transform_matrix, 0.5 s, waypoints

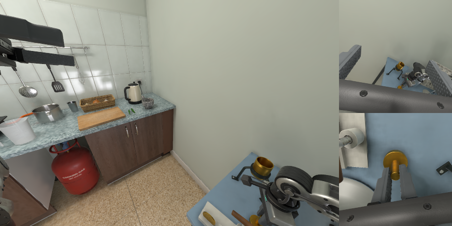R 411 -186 55, 0 0 -100, 100 -3 0, 14. L 255 306 560, 82 -54 -17, -48 -82 29, 110. Base. Camera 123 37 559, 81 36 -47, 40 -91 0
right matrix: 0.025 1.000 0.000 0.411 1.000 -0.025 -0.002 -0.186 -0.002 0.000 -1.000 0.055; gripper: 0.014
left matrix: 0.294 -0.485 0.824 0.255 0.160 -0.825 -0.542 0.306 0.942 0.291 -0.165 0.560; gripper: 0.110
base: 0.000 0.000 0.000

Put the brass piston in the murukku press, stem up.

right matrix: 0.034 0.999 0.003 0.414 0.999 -0.034 -0.001 -0.186 -0.001 0.003 -1.000 0.080; gripper: 0.010
left matrix: 0.294 -0.485 0.824 0.255 0.160 -0.825 -0.542 0.307 0.942 0.291 -0.165 0.561
